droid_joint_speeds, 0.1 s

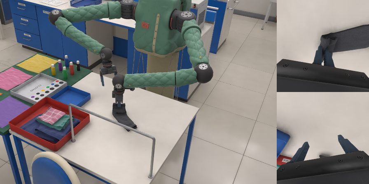R joints 87 49 -111 134 61 -60 37, 551 -104 95, 17 24 -96, -82 57 0, 91. L joints 76 37 -93 103 88 -79 6, 713 77 76, -17 -11 -98, 84 51 -20, 8. Torso joints 729. Base. Camera 2056 918 1242, -74 -39 -56, -49 87 4

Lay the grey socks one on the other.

[0.00, 0.00, 0.00, 0.00, 0.00, 0.00, 0.00, 0.17, -0.11, 0.07, 0.16, -0.17, 0.37, 0.05, 0.00, 0.94, 0.000, 0.000, 0.000, 0.00]
